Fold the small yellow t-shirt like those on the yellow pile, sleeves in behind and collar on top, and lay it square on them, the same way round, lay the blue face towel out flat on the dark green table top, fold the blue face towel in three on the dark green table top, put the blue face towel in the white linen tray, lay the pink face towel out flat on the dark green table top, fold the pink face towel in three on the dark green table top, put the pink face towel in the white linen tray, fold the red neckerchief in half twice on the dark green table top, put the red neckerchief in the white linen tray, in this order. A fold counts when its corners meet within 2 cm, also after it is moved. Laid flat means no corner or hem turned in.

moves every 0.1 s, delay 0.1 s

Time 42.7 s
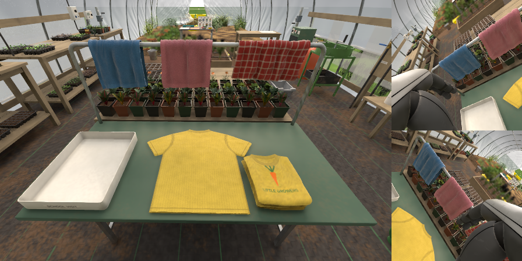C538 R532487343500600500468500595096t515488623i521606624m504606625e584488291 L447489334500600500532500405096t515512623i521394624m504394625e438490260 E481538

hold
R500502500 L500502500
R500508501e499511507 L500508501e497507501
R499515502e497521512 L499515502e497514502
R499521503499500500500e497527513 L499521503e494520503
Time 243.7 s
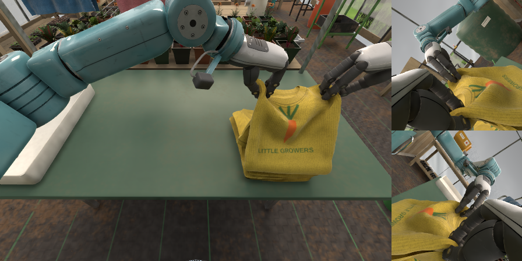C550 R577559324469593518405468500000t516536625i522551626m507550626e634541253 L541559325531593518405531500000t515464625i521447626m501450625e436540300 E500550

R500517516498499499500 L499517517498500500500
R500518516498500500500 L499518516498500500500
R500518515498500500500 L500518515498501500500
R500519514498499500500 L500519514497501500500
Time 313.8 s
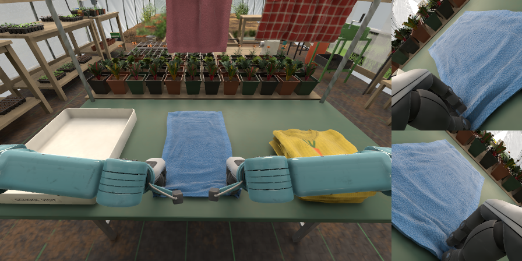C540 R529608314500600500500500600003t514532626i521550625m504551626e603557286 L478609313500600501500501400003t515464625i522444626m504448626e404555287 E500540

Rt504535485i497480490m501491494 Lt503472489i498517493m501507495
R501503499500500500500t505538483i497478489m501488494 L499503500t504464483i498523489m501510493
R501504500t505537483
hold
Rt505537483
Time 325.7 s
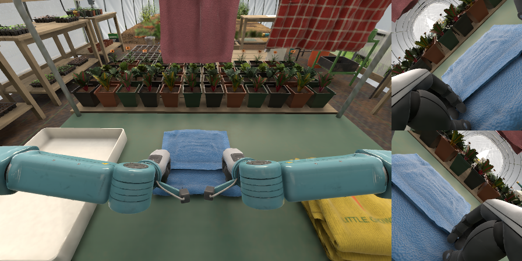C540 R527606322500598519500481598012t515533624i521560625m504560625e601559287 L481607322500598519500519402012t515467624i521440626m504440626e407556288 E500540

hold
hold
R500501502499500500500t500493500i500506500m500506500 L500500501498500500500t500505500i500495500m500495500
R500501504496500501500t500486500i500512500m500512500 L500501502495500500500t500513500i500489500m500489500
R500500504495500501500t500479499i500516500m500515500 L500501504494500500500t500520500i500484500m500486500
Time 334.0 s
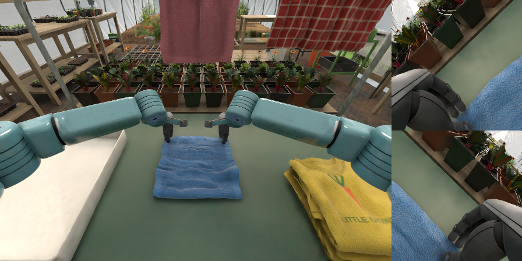C540 R529607363500600500500500600018t515530625i521564625m504564625e588555294 L478607364500600500500500400017t515469624i521437625m504437626e420553294 E500540

R501501499501500500500
hold
R500500500
hold
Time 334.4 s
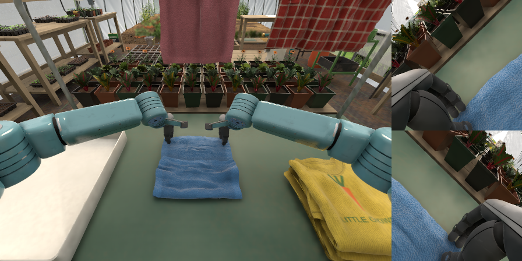C540 R529608363500600500500500600018t515530625i521564625m504564625e588556293 L478608364500600500500500400017t515469624i521437625m504437626e420553294 E500540

hold
hold
R500499500
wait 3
R500502500 L500501500
R500504500 L500504500
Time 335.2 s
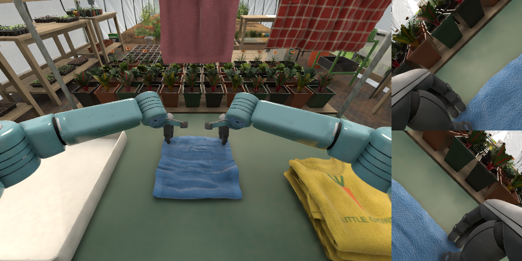C540 R529607363500600500500500600018t515530625i521564625m504564625e588556293 L478608364500600500500500400017t515469624i521437625m504437626e420553294 E500540

R500506500 L500506500
R500507500 L500506500
R500506500 L500506500
R500506500 L500505500
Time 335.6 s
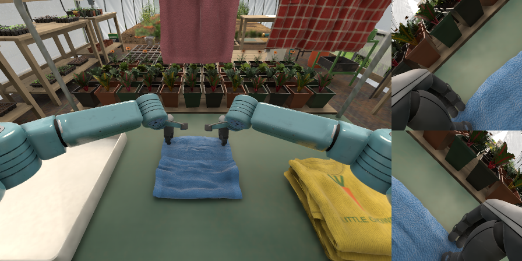C540 R529609363500600501500499600018t515530625i521563625m504563625e588557293 L478609365500600500500500400017t515470624i521437625m504437625e420554294 E500540

Li500499500m500499500
R500505500
Lt500500501m499499500
R500504500 Lm499499500
hold
Rm500500501 Lt500501500
Lm500499501
hold
Rt500500499
Rt500506500i500495500m500494500 Lt500495500i500504500m500504500
Rt500505500 Lm500505500
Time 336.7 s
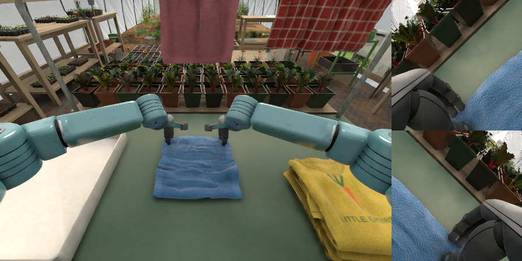C540 R529609363500600501500499600018t515530624i521563625m504563626e588557294 L478609365500600500500500400017t515469624i521437625m504437625e420554295 E500540

Ri500495500m500494500 Li500505500
Rt500506500i500494500m500494500 L499504500t501495500i500505500m500505500
Ri500494500m500494500 Lt501494500i500505500m500505500
Rt500507499i500493499m500493499 Li500506500m500505500
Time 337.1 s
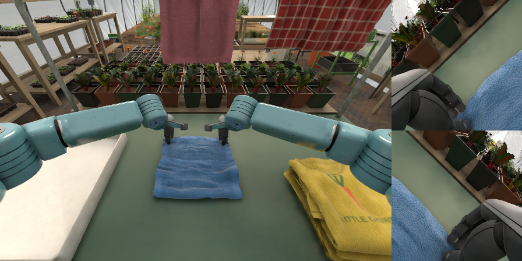C540 R529609363500600501500499600009t515533625i521558626m504557626e588557294 L478609365500600500500500400010t515466625i521441626m504442625e420554295 E500540

Rt501508499i500493499m500493499 Lt500498499i500507499m500505500
Rt501508499i500494499m500494499 Li500507499m500505500
Rt501504500i500495499 L500504500i500502499m500506500
Rt502509498i499496499 Lm501506499
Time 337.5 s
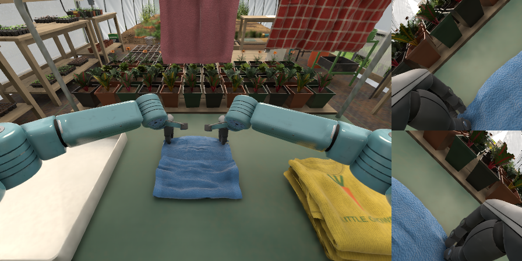C540 R529609363500600501500499600000t514537625i521551626m504550626e588557294 L478609365500600501500501400005t515466625i522445626m504448626e420554295 E500540

Rt503521492i498489495m501493496 Lt501486496i499510496m501504498
R501504500t505533485i498482491m501489494 Lt503474490i498518493m501506495
Rt505534483i498481490m501489494 L500505500t504465484i497524489m501509493
L499505500
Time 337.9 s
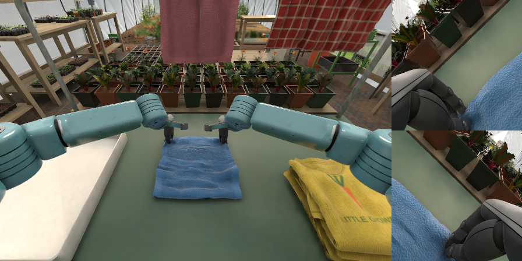C540 R529609363500600501500499600000t513542624i520548625m504546624e588557294 L478609365500600501500501400000t515464624i521448625m504450625e420554295 E500540

R501504500
Rt505530484
L500504500
hold
R500505501 L500505500
hold
R500504500
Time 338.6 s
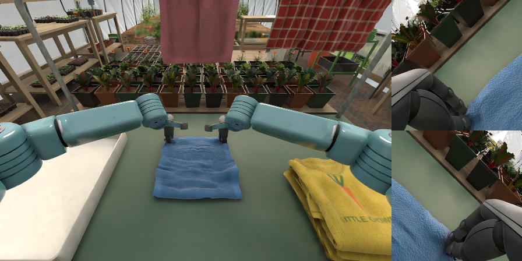C540 R529609363500600501500499600000t515544624i522549625m506546625e588557294 L478609365500600501500501400000t516463624i522449625m506450625e420554295 E500540

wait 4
R500505500
hold
hold
R500500500
R500499500
R500497500499500500500
R500495500
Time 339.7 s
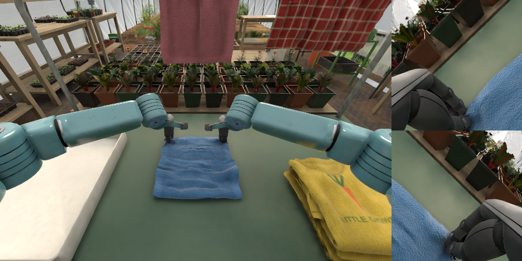C540 R529609363500600501500499600000t515544624i522549625m506547625e588557293 L478609365500600501500501400000t516463624i522449625m506450625e420554295 E500540

R500494500
R500494500
R500496501
hold
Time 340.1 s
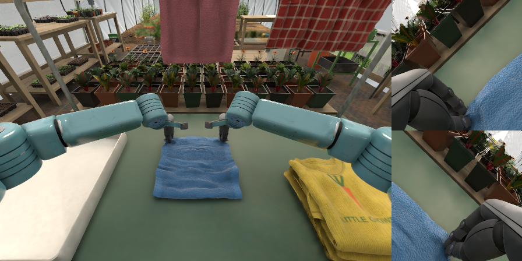C540 R529606362500600500500500600000t515545624i522549625m506546625e588556294 L478609365500600501500501400000t516463624i522449625m506450625e420554295 E500540

hold
hold
hold
hold
R500501501
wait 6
R500497500t504524488i497484492m499493496
R500494499500500499500t502507496i499498498m498506500
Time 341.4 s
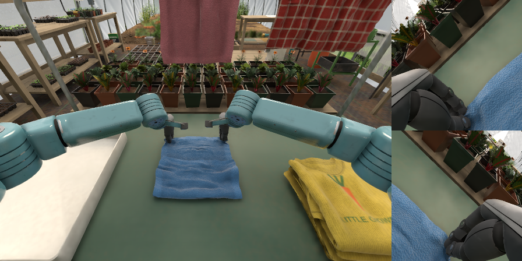C540 R529606363500600500500500600000t515545624i522549625m506546625e588556294 L478609365500600501500501400000t516463624i522449625m506450625e420554295 E500540

Rt501488500i499512500m500516500
Rt500482501i500516501m500518501
R499500500t501484501i500512500
Rt500491501i500507500m499507501
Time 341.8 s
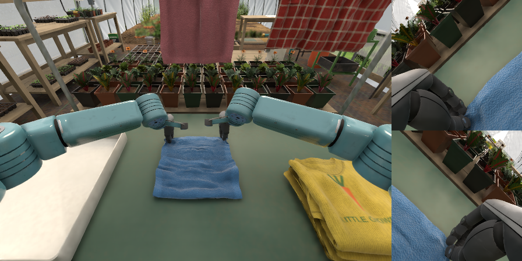C540 R529604362501600500500500600007t515537623i522558625m505559625e588555294 L478609365500600501500501400000t516463624i522449625m506450625e420554295 E500540

R500500500
Rm500501500
hold
R500504501
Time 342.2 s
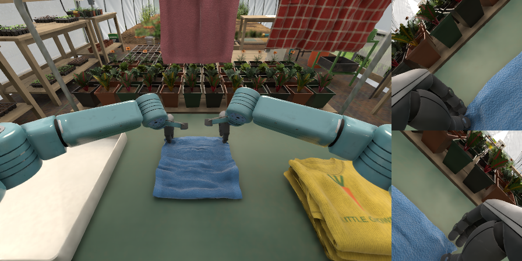C540 R529604362501600500500500600023t515528624i522565625m504566626e588555294 L478609365500600501500501400000t516463624i522449625m506450625e420554295 E500540

R500506501
R499507501
R500506501500500501500
R500506501
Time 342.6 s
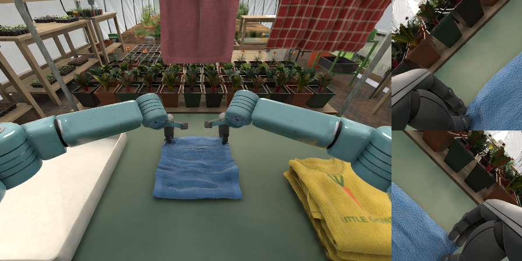C540 R529606362500600500500500600023t515528624i522565625m504566626e588556294 L478609365500600501500501400000t516463624i522449625m506450625e420554295 E500540

R500506501
hold
R500502500
hold
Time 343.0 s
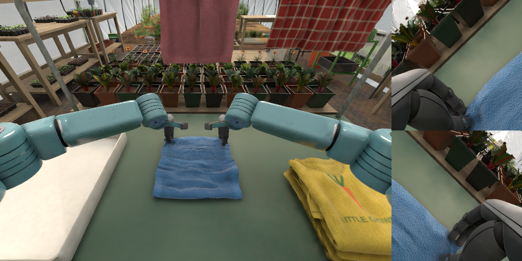C540 R529608362500600500500500600023t515528624i522565625m504566626e588557293 L478609365500600501500501400000t516463624i522449625m506450625e420554295 E500540

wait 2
R500503501
R500505501
R500507500
R500506500
